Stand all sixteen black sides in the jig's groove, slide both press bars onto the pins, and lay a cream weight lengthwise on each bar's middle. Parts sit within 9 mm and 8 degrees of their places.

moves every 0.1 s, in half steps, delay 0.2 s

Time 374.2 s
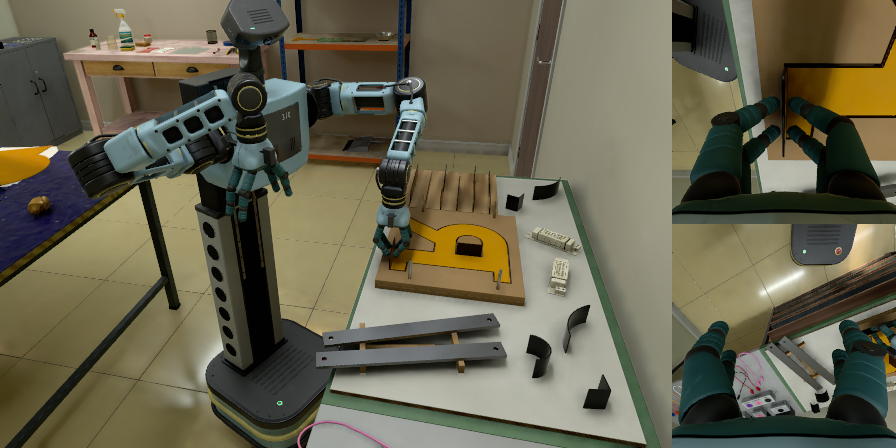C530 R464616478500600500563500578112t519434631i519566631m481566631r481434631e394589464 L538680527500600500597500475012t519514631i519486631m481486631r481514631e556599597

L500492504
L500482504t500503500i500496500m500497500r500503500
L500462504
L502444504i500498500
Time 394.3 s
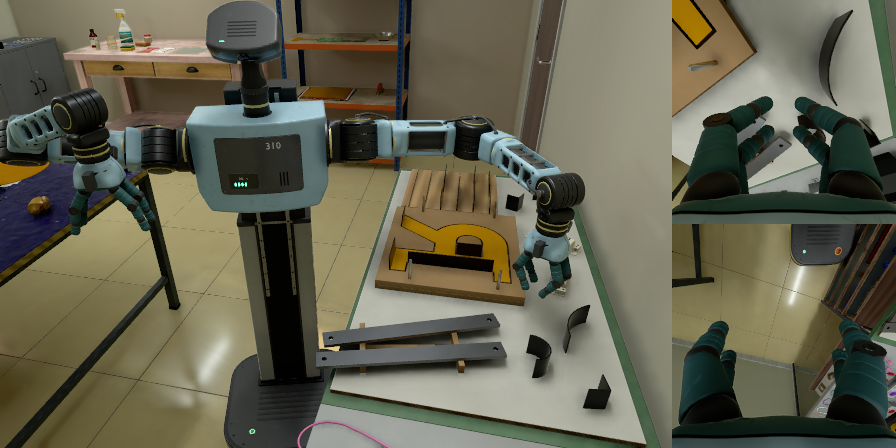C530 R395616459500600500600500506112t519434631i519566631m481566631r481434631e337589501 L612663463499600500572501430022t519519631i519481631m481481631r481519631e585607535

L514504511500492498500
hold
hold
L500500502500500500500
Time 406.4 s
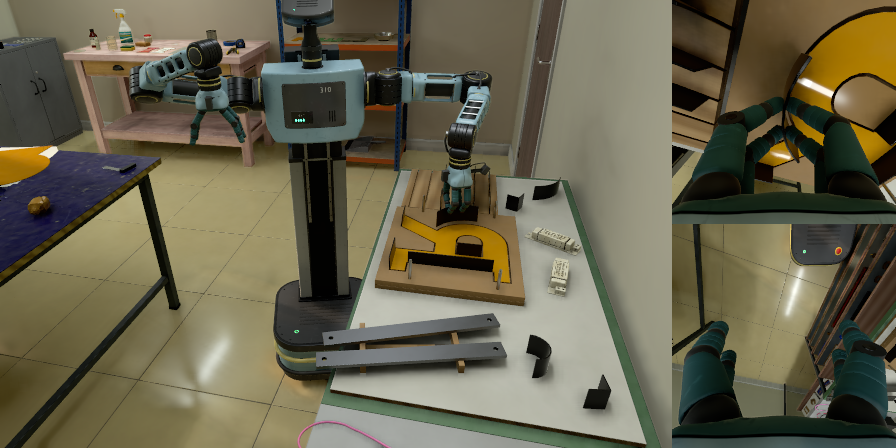C530 R422616574500600500600500505112t519434631i519566631m481566631r481434631e365589616 L589674570500600500517500401000t518508630i519494630m481494631r481508631e613607642

L500500496
L500502492
L500504492
L500506496
L500510498
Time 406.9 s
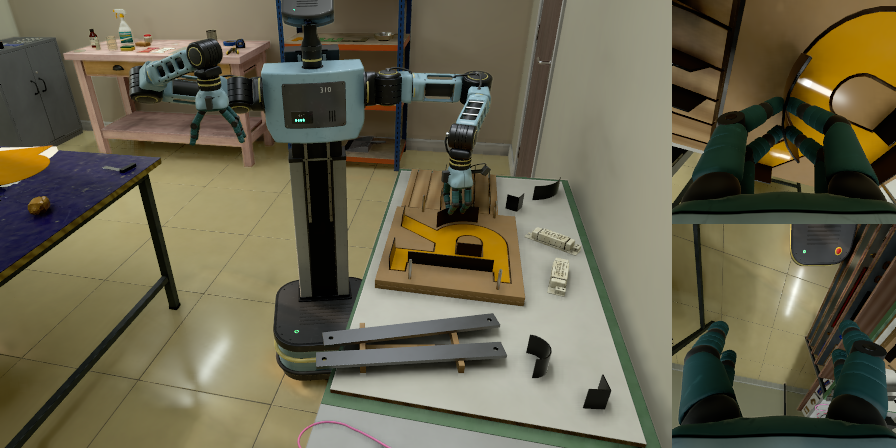C530 R422616574500600500600500505112t519434631i519566631m481566631r481434631e365589616 L589675569500600500517500401000t518508630i519494630m481494631r481508631e613607640

L500512502
L500514502
L498514502
L498514502
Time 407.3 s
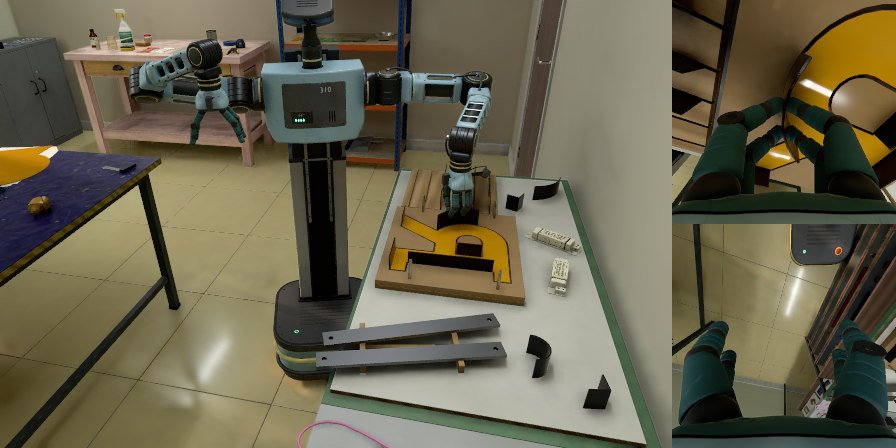C530 R422616574500600500600500505112t519434631i519566631m481566631r481434631e365589616 L589677569500600500517500401000t518508630i519494630m481494631r481508631e613607640

L500514502
L500514502
hold
hold
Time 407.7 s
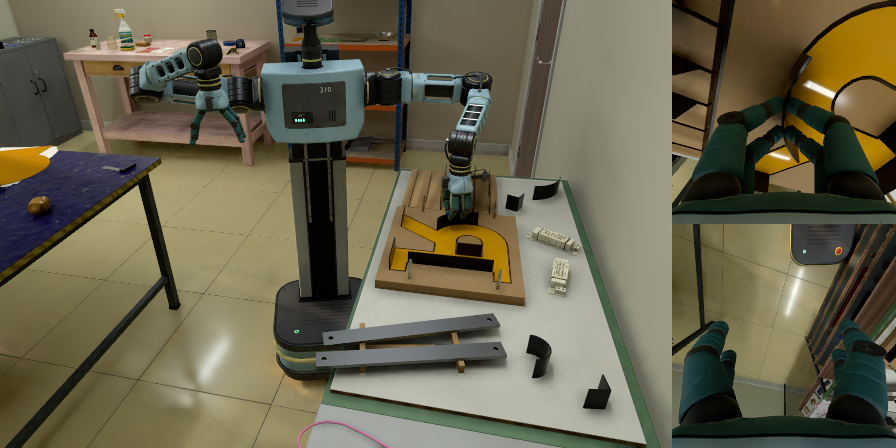C530 R422616574500600500600500505112t519434631i519566631m481566631r481434631e365589616 L589679569500600500517500401000t518508630i519494630m481494631r481508631e613607639

hold
L500500502
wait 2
Lt500495498i500510496m500511495r500489495
Lt500499500i500501500m500501500r500499500
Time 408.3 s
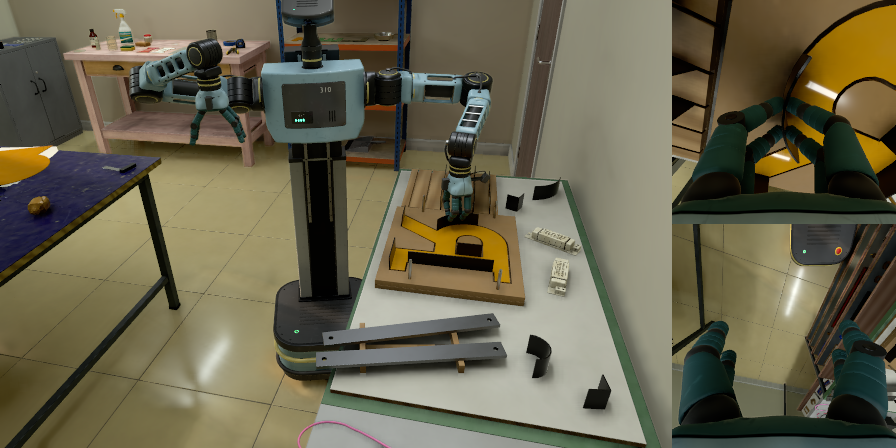C530 R422616574500600500600500505112t519434631i519566631m481566631r481434631e365589616 L589680569500600500517500401000t518509631i519493631m481493631r481509631e613607639

Lt500502500i500498500m500498500r500502500
Lt500504500i500496500m500496500r500504500
Lt500506500i500493500m500492500r500506500
Lt500507501i500493500m500491500r500506500
Lt500503501i500495500m500494500r500504500
Lt500501500
L498494502t500502500i500497500m500498500r500502500
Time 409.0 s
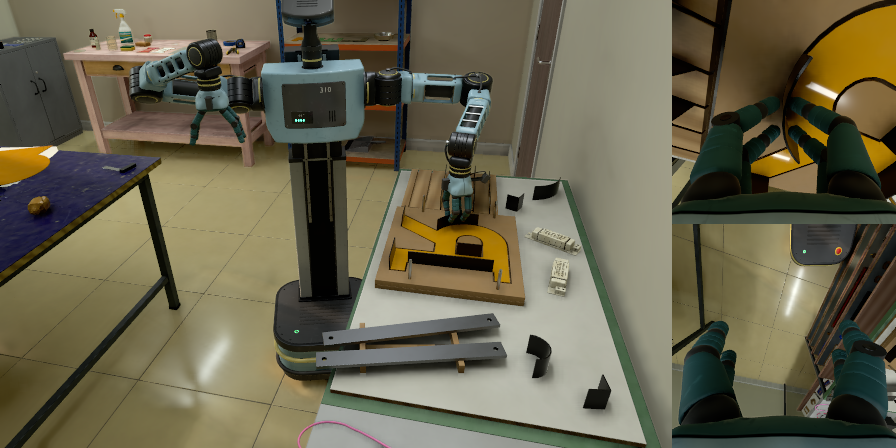C530 R422616574500600500600500505112t519434631i519566631m481566631r481434631e365589616 L589680569500600500517500401013t518515631i519486631m481485631r481515631e613607639

L498486502r500502500
L500472502t500503500i500497500m500497500r500503500
L500454502t500502500
L508436508500498500500
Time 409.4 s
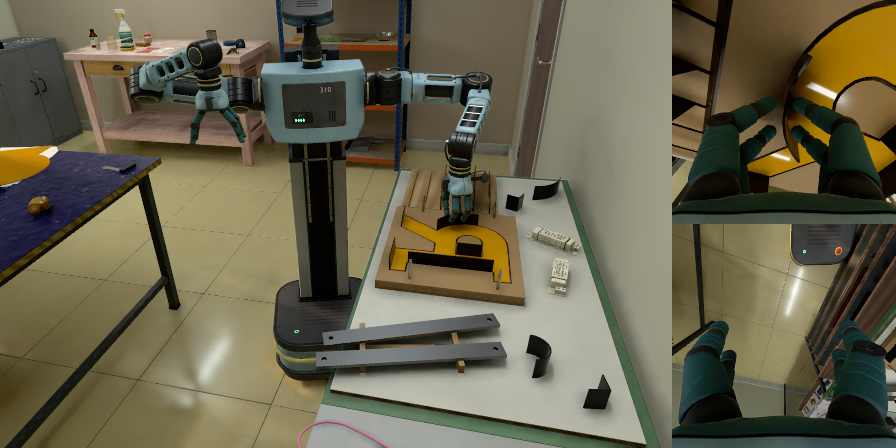C530 R422616574500600500600500505112t519434631i519566631m481566631r481434631e365589616 L589679569500600500517500401018t518517631i519483631m481483631r481517631e613607640

L525424521500496500500i500499500
L550428540500492500500
L577444562500490500500
L599464576500488500500
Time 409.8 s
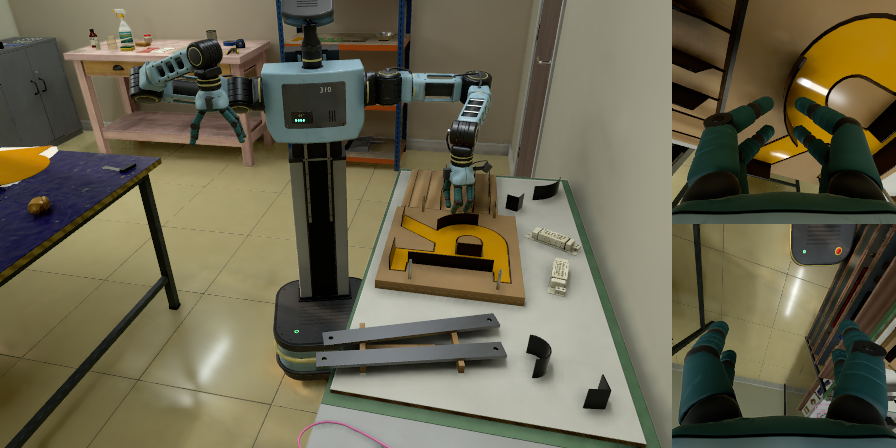C530 R422616574500600500600500505112t519434631i519566631m481566631r481434631e365589616 L591669570500600500518500402021t518519631i519481631m481481631r481519631e613606645

L608480585502486500500
L614492589502484500500e484510591
L614498589502484500500e482510583
L614500589500484500500e478512579
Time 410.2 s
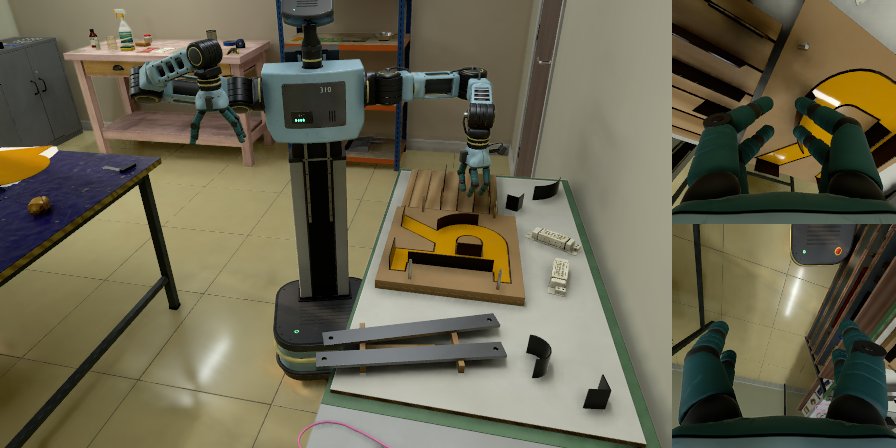C530 R422616574500600500600500505112t519434631i519566631m481566631r481434631e365589616 L606663582500600500525500403021t518519631i519481631m481481631r481519631e612606660

L614498589500484498500e479508567
L614498591502484498500e479506557
L614500591502484498500
L614500589500486498500
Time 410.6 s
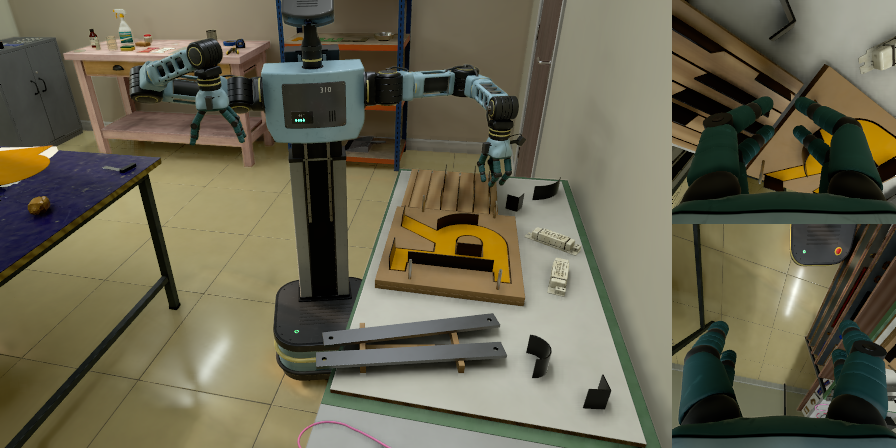C530 R422616574500600500600500505112t519434631i519566631m481566631r481434631e365589616 L625663596499600500534500406021t518519631i519481631m481481631r481519631e609608672

L614500589500486498500
L614498587500486498500e491504518
L610498587500484498500
L602498581500486498500
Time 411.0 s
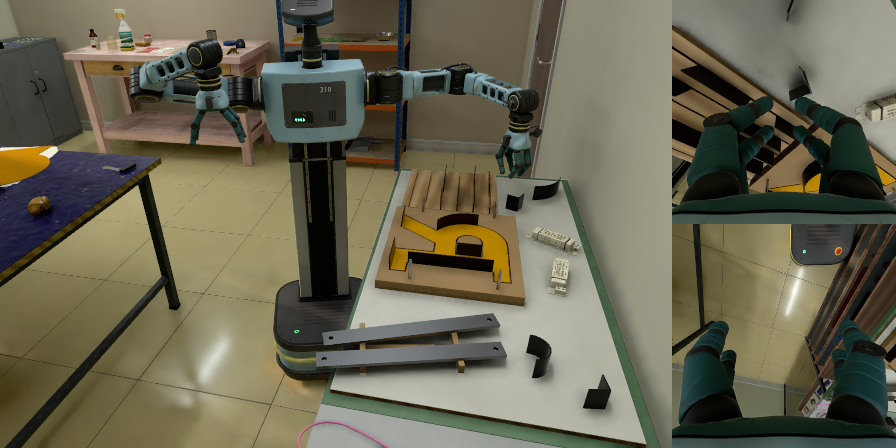C530 R422616574500600500600500505112t519434631i519566631m481566631r481434631e365589616 L644663610499600500541500409021t518519631i519481631m481481631r481519631e606608677

L591500570502488498500
L574500557502490498500
L554502542
L537504530500494498500
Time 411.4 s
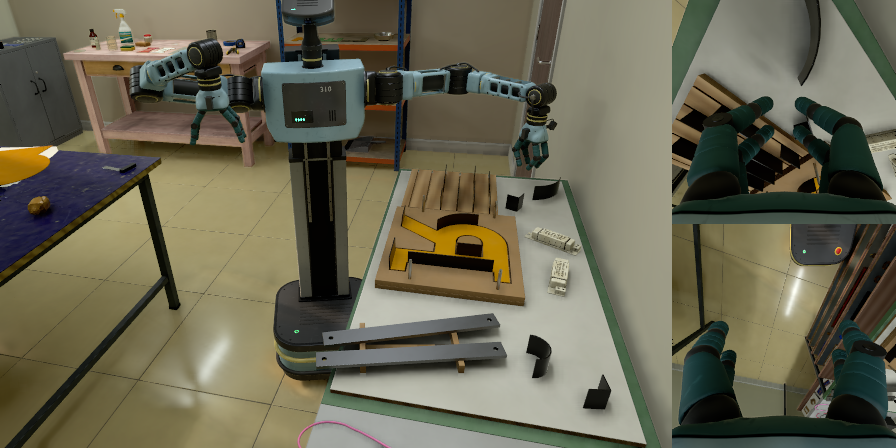C530 R422616574500600500600500505112t519434631i519566631m481566631r481434631e365589616 L660663623499600500548500412021t518519631i519481631m481481631r481519631e607608677

L521506517
hold
hold
hold
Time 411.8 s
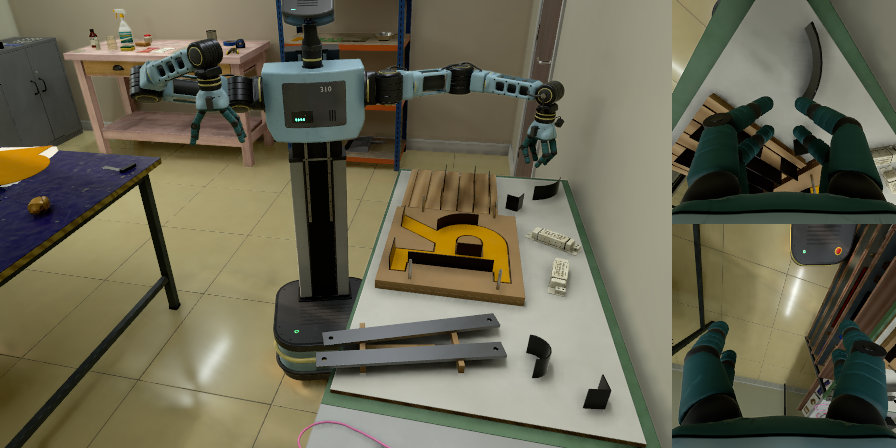C530 R422616574500600500600500505112t519434631i519566631m481566631r481434631e365589616 L667664628499600500551500414021t518519631i519481631m481481631r481519631e607607676

hold
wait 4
L502500498
L508504494
L521512487
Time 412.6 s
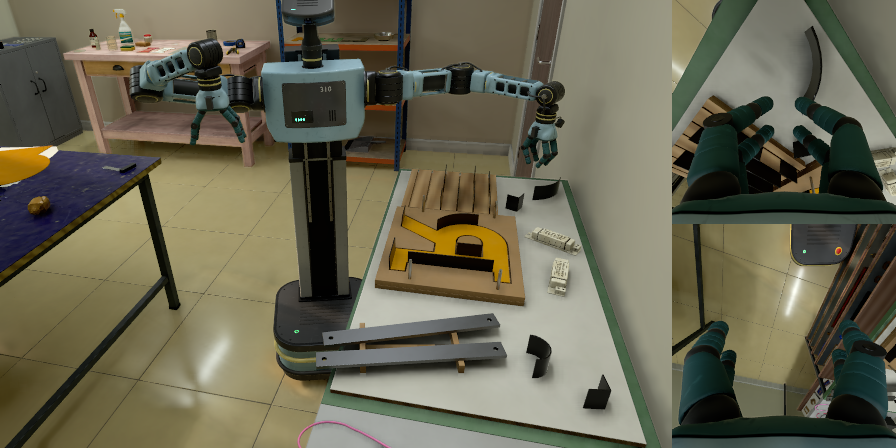C530 R422616574500600500600500505112t519434631i519566631m481566631r481434631e365589616 L667664628500600500551500414021t518519631i519481631m481481631r481519631e607607675

L533520481
L547534472
L553546468
L551556468
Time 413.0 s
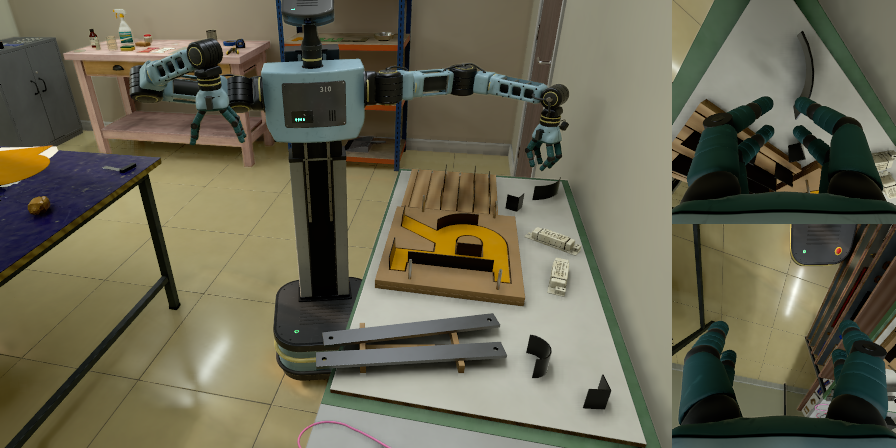C530 R422616574500600500600500505112t519434631i519566631m481566631r481434631e365589616 L672667625499600500551501414021t518519631i519481631m481481631r481519631e610607669

L541560476
L527556487
L514546497500500496500t500495500i500505500m500506500r500495500
L506534502
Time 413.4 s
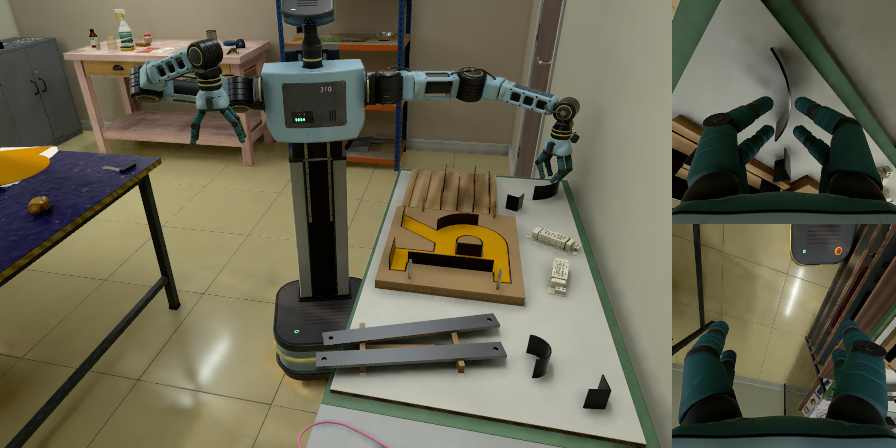C530 R422616574500600500600500505112t519434631i519566631m481566631r481434631e365589616 L679677620498600500551501414021t518519631i519481631m481481631r481519631e613608655

L500524502t500495500i500505500m500506500r500495500
L498514500t500495500i500505500m500506500r500495500
Lt500495500i500505500m500506500r500495500
Lt500495500i500505500m500506500r500495500
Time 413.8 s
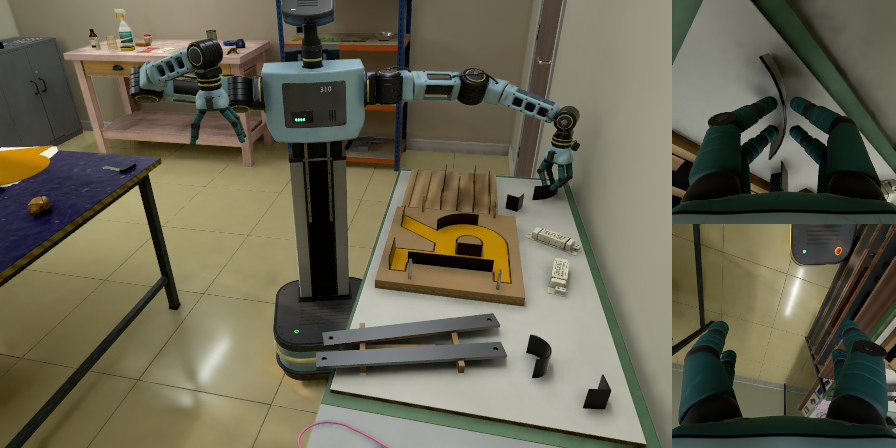C530 R422615574500600500600500505112t519434631i519566631m481566631r481434631e365589616 L680682620500600500551501414010t518513631i519486631m481487632r481513631e613608653

Lt500495500i500505500m500506500r500495500
Lt500495500i500505500m500505500r500495500
Lt500499500i500501500m500502499r500499500
Lt500495497i500509496m500510495r500491496
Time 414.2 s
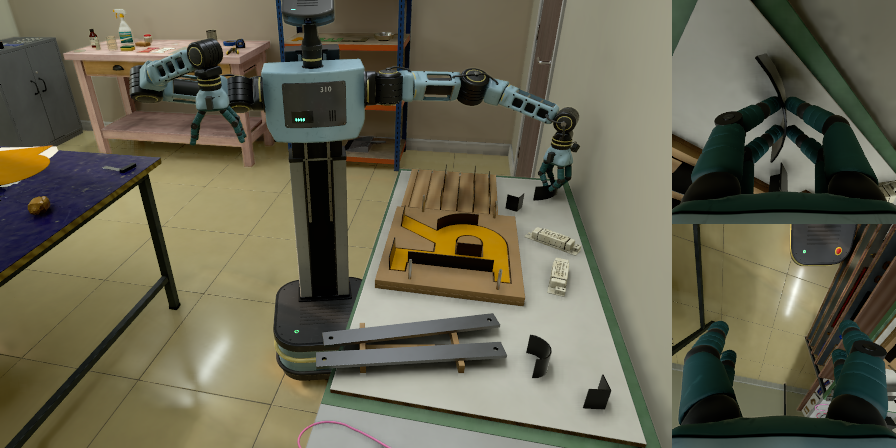C530 R422616574500600500600500505112t519434631i519566631m481566631r481434631e365589616 L680682620500600500551500414001t518508632i519491632m481492632r481509632e613608653

Lt500491495i500516492m500517491r500484492
Lt500488493i500520489m500520489r500480489
hold
L498492502i500518490
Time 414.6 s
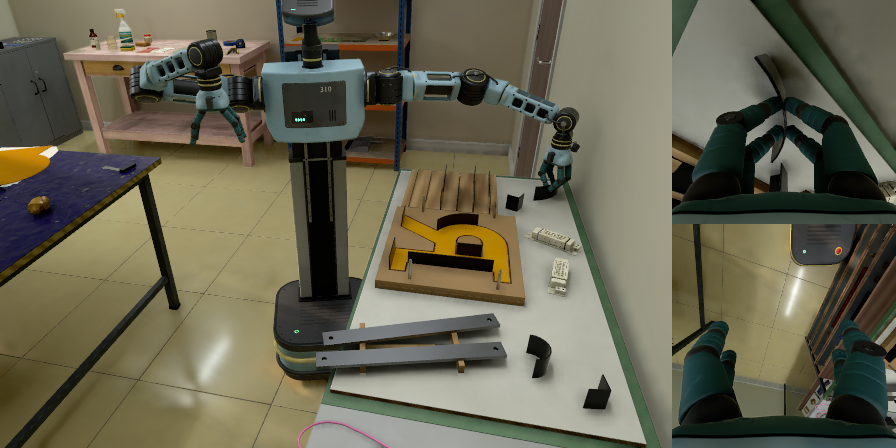C530 R422616574500600500600500505112t519434631i519566631m481566631r481434631e365589616 L680682620500600500551500414000t518507630i519492631m481494631r481508631e613608653

L498484502t500489495r500482490
L498472502
L498458502
L498442502e497500518
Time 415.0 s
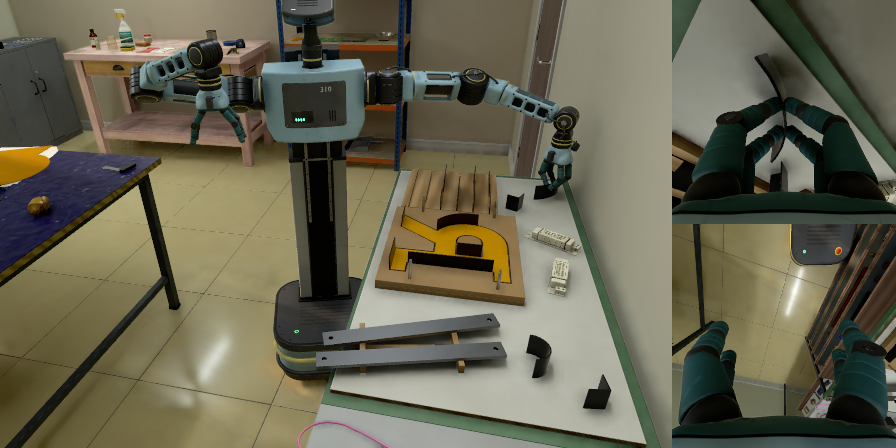C530 R422616574500600500600500505112t519434631i519566631m481566631r481434631e365589616 L680681620500600500551500414000t518507630i519493631m481494631r481508631e613608654

L498422502e499498518
L494410496500496500500e495498518
L484410489500490500500
L471424473500482500500
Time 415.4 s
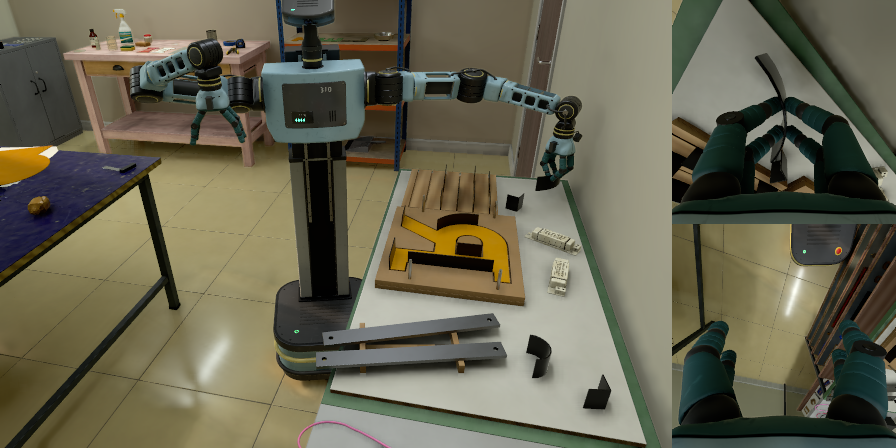C530 R422616574500600500600500505112t519434631i519566631m481566631r481434631e365589616 L680670620500600500551500414000t518507630i519493630m481494631r481508631e613608657

L454442454500470500500
L439462439500462500500
L429476429500454500500
L425486423500452500500
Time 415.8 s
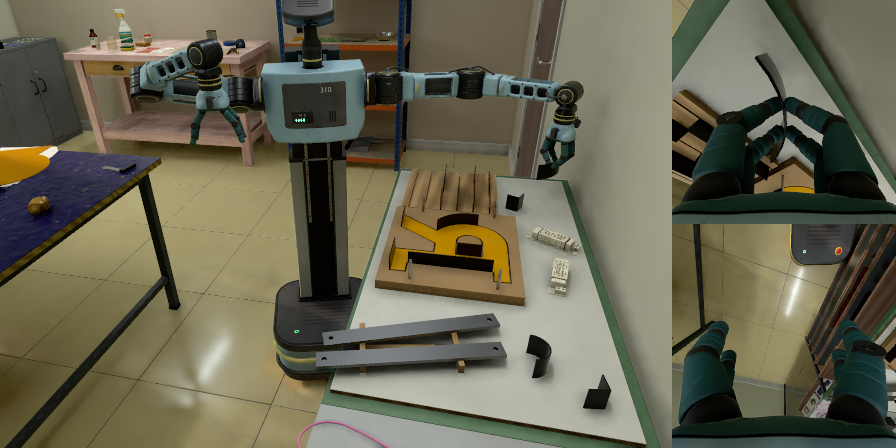C530 R422616574500600500600500505112t519434631i519566631m481566631r481434631e365589616 L674660613500600500563500422000t518507630i519493630m481494631r481508631e612607659

L423492420500450502500
L421496420500450502500
L421498420498450502500
L421500420498448502500
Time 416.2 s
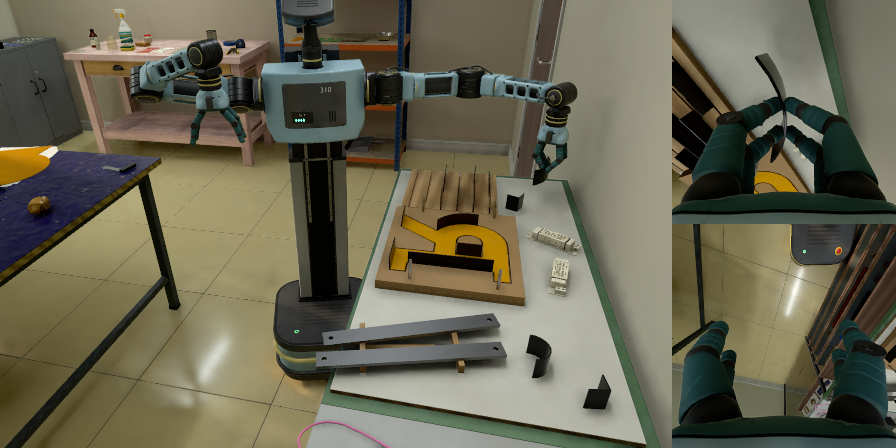C530 R422616574500600500600500505112t519434631i519566631m481566631r481434631e365589616 L662658601501600501582500442000t518507630i519493630m481494631r481508631e612607659

L421500420500448502500
L421498420500448502500
L423498420500450500500
L423498420498450500500
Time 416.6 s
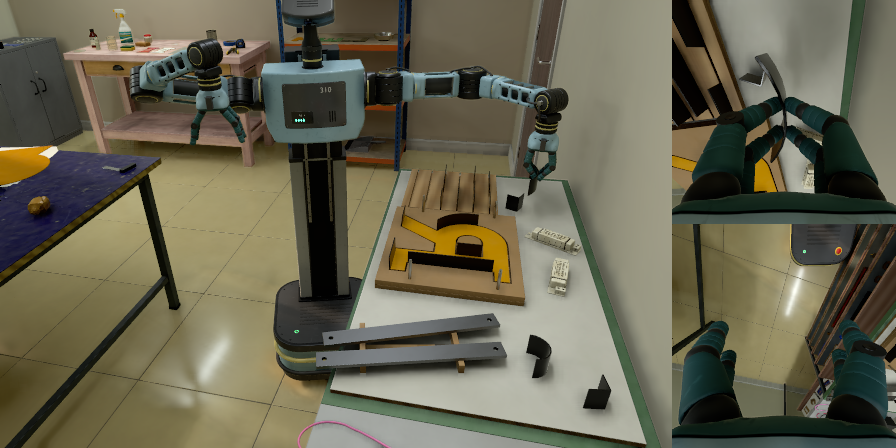C530 R422616574500600500600500505112t519434631i519566631m481566631r481434631e365589616 L650658587500600501595500468000t518507630i519493630m481494631r481508631e613606654

L423498420498450500500
L423498420498450500500
L421498420500450500500
L423502420500448502500
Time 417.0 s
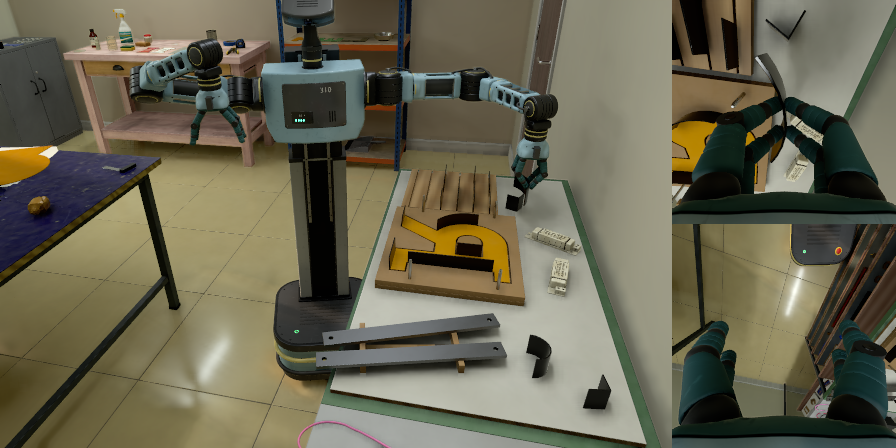C530 R422616574500600500600500505112t519434631i519566631m481566631r481434631e365589616 L638658574501600500600499495000t518507630i519493630m481494631r481508631e613605647

L423506420500448502500
Re500500500 L427516425498452500500e489492435
L433526433498456500500
L448542450498466500500
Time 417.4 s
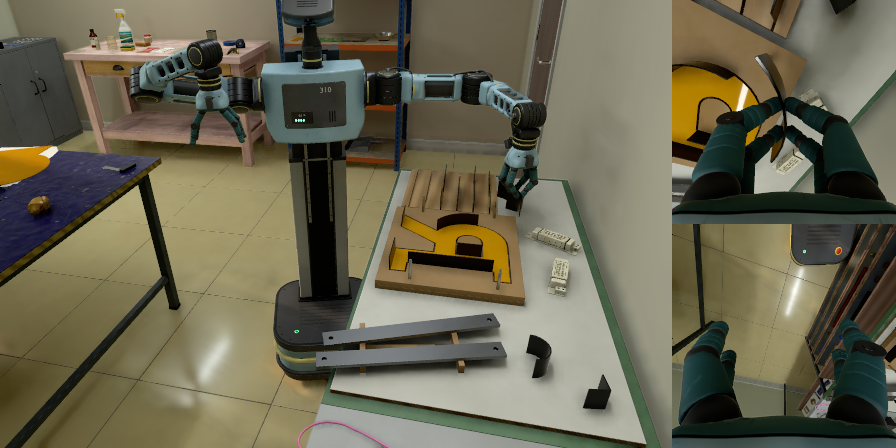C530 R422616574500600500600500505112t519434631i519566631m481566631r481434631e365589616 L626660561500600501597500524000t518507630i519493630m481494631r481508631e612605636

L467558469500478500500
L483564485
L494558496
L498542500
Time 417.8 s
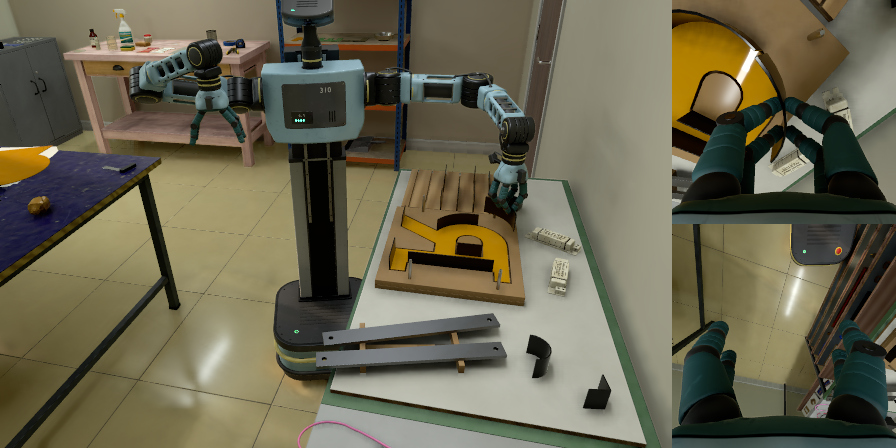C530 R422616574500600500600500505112t519434631i519566631m481566631r481434631e365589616 L619668554500600501592499538000t518507630i519493630m481494631r481508631e611605629

L498526502
hold
L498504504
hold
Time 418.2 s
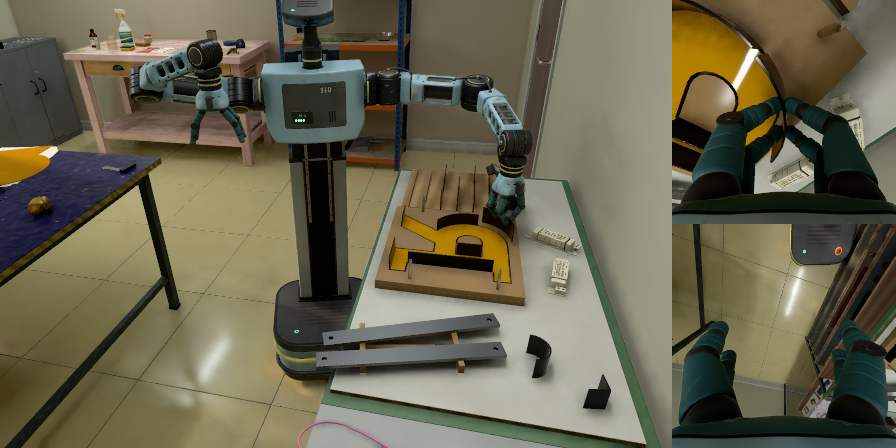C530 R422616574500600500600500505112t519434631i519566631m481566631r481434631e365589616 L619674553500600501592500538000t518507630i519493630m481494631r481508631e611606628

hold
L500498502
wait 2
L494500500498502500500
L490500500498504500500
L488502497500506500500t500490496m500519489r500481490
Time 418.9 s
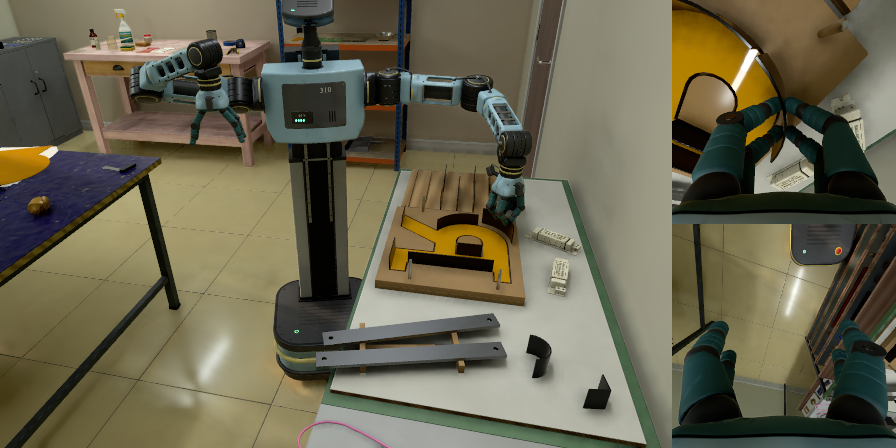C530 R422616574500600500600500505112t519434631i519566631m481566631r481434631e365589616 L619674553500600501592500538000t518507630i519493630m481494631r481508631e611606628

L488502497500506500500
L490506498
L494510500
L498512502
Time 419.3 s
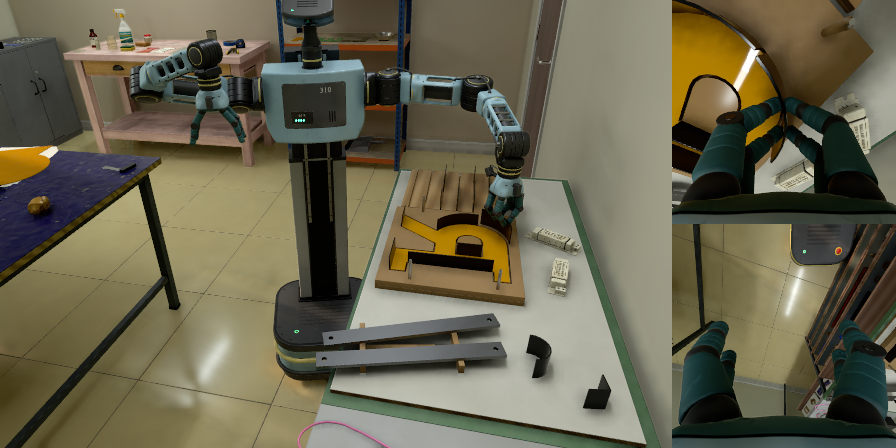C530 R422616574500600500600500505112t519434631i519566631m481566631r481434631e365589616 L617675553500600500593500536000t518507631i519493630m481494631r481508631e611606628

L498514502
L498514502
L498514502
L498514502
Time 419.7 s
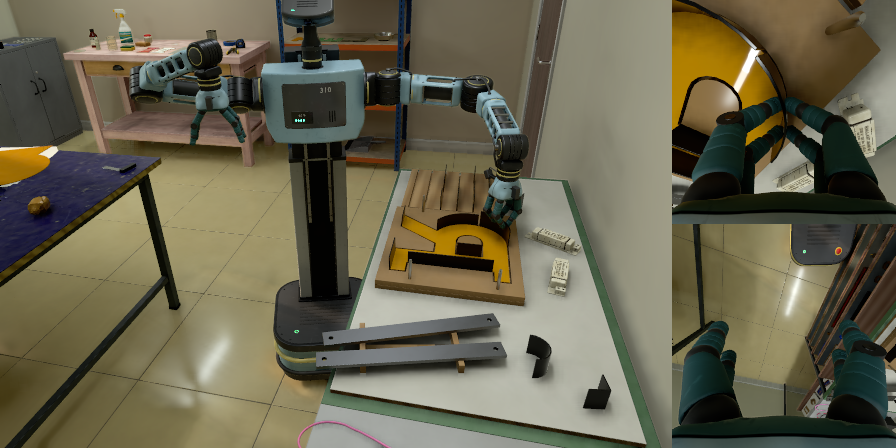C530 R422616574500600500600500505112t519434631i519566631m481566631r481434631e365589616 L617677553500600500594500535000t518507631i519493630m481494631r481508631e610607628

L500512502
L500508502
hold
hold
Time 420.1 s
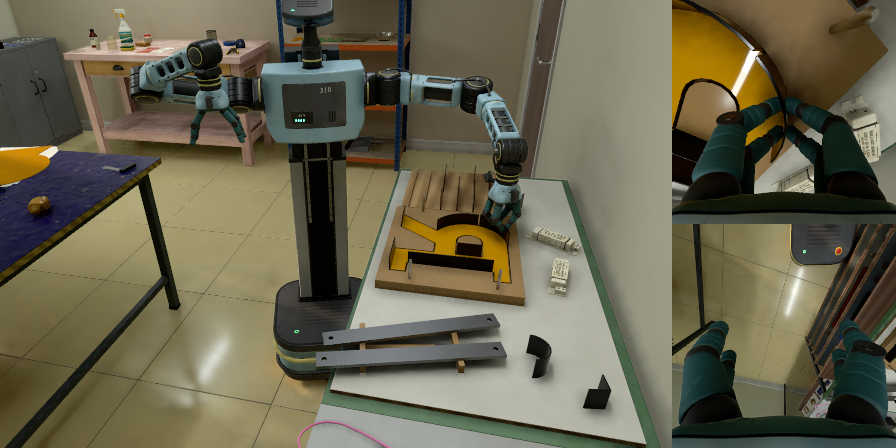C530 R422616574500600500600500505112t519434631i519566631m481566631r481434631e365589616 L617679553500600500594500535000t518507631i519493630m481494631r481508631e610607627

L498500502
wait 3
Lt500492496i500514493m500515492r500485492
Lt500497499i500505498m500506498r500494498
Lt500501500i500499500m500499500r500501500
Lt500503500i500497500m500497500r500503500
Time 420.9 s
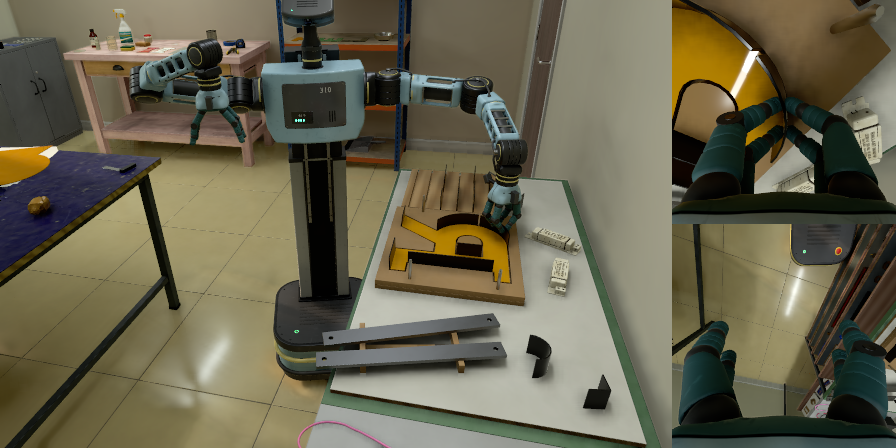C530 R422616574500600500600500505112t519434631i519566631m481566631r481434631e365589616 L617680553500600500594500535000t518507631i519492631m481494631r481508631e610608627

Lt500505500i500495500m500495500r500504500
Lt500507500i500492500m500491500r500507500
Li500495500m500493500
Lr500503500
